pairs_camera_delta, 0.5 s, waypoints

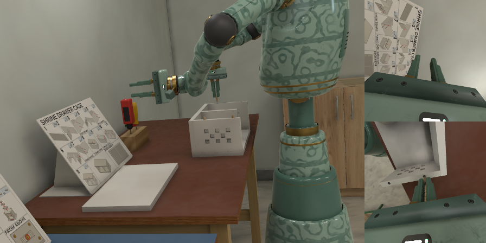R 156 -124 1996, 12 97 21, -97 7 23, 6. L -166 -109 1497, -99 10 10, -12 -97 -20, 26. Base. Camera 1297, -11 -97 -21

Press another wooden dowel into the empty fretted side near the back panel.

R: position x=+3 y=+14 z=+2 rotation rx=+0.0 ry=+0.0 rz=+0.0 grip=-6 | L: position x=+0 y=+0 z=+0 rotation rx=+0.0 ry=-0.1 rz=-0.1 | base forward=+0 left=+0 turn_left=+0.0
